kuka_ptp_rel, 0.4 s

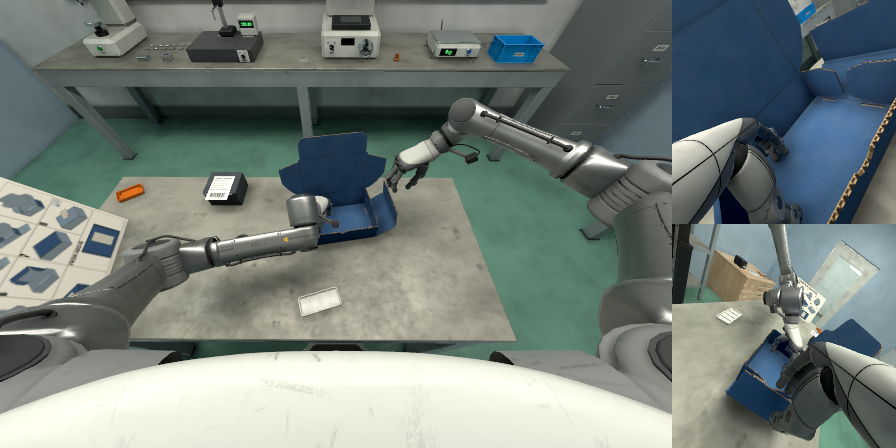R joints 55 57 -55 94 113 -67 -62, 612 -207 160, -1 9 -100, -16 98 9, 31, tips 15 27 134, 25 74 135, 7 74 135, -11 44 71. L joints 37 32 -70 107 10 -72 70, 575 45 17, 0 0 -100, -98 22 -1, 66, tips 12 -9 133, 26 -93 135, 6 -91 134, -11 -44 70. Torso joints 790. Base. Head 0 56. Camera 122 -1 677, 56 0 -83, 0 -100 0

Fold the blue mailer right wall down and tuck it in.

R: PTP_REL {A1 -7.64, A2 -3.49, A3 8.60, A4 -15.90, A5 12.84, A6 -6.41, A7 -17.88}
R: GRIP(30.5)
L: GRIP(68.8)
